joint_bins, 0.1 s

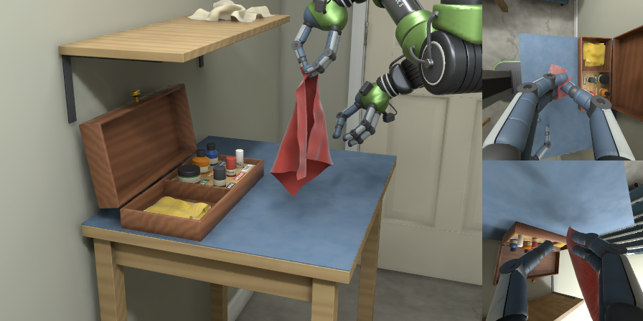R joints -23 -45 110 -66 -23 -44, 293 -128 134, 48 53 -70, -74 67 0, 28, tips 0 -23 146, 12 22 146, -12 22 147. L joints -58 -11 129 -50 -93 -152, 348 51 325, 21 38 -90, 98 -15 16, 0, tips 0 4 144, 12 -1 145, -12 -5 148. Torso joints 839. Base. Camera 92 1270 559, 30 -90 -33, -95 -31 0

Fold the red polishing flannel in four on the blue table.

128 128 128 128 128 128 58 128 128 128 128 128 128 128 128 128 124 127 125 122 132 124 0 128 128 128 128 128 128 128 128 128 128 128 128 128
